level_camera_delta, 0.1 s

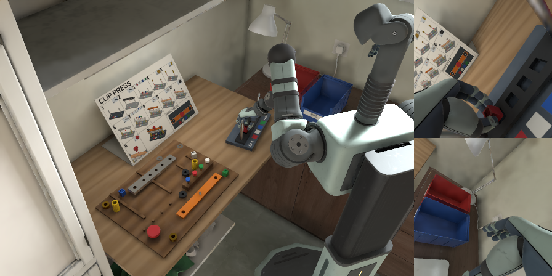R 672 774 1260, 0 100 0, -30 0 95, 81, tips 13 -10 103, 18 89 104, 3 90 105, -11 90 102. L 159 1035 1164, -7 99 -10, 89 2 -45, 13, tips 12 -27 104, 20 -52 105, 5 -52 105, -8 -36 47. Base. Camera 1091, 0 69 73, 100 0 0

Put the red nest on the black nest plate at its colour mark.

R500500500 L500505499500502501487t501485495i499509497m499509496r500500500 B500500500
